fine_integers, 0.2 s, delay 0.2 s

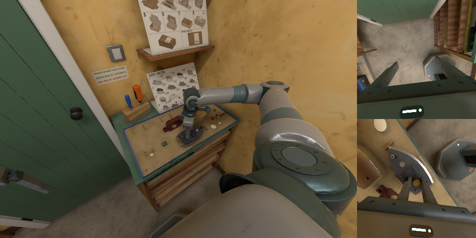R 456 -343 61, 0 0 -100, -68 73 0, 33. L 496 345 142, 0 0 -100, 0 -100 0, 128. Base. Head -34 44. Camera 122 -46 622, 59 -40 -70, -56 -83 0
45625,-34343,6058,-11443,29241,2,3258,49606,34454,14236,31411,8,-40,12800,0,0,0,-5971,7737

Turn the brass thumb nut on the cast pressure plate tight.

45718,-34410,6039,-17929,25812,13,2780,49616,34458,14238,31410,7,-22,12800,-4,3,-1,-5963,7739
